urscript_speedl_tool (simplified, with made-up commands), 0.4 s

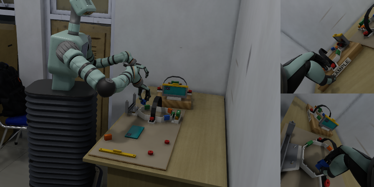R 55 560 1630, 1 100 -1, 87 0 50, 12, tips 13 25 104, 17 50 105, 3 50 105. L 58 531 2073, 30 95 -5, -94 31 16, 26, tips 13 -20 104, 18 -58 105, 3 -59 106. Base. Camera 685, 2 30 95, 100 -6 0

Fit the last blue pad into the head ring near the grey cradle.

right: speedl(in_tool([0.013, -0.002, 0.098, -0.01, 0.00, -0.05]), a=5)
right: rq_move(255)
right: set_thumb([0.000, 0.000, 0.000])
right: set_index([0.000, 0.000, 0.000])
right: set_middle([0.000, 0.000, 0.000])
left: speedl(in_tool([0.000, 0.000, 0.000, 0.00, 0.00, 0.00]), a=5)
left: rq_move(172)
left: set_thumb([0.000, 0.000, 0.000])
left: set_index([0.000, 0.000, 0.000])
left: set_middle([0.000, 0.000, 0.000])
set_base([0.000, 0.000, 0.000])
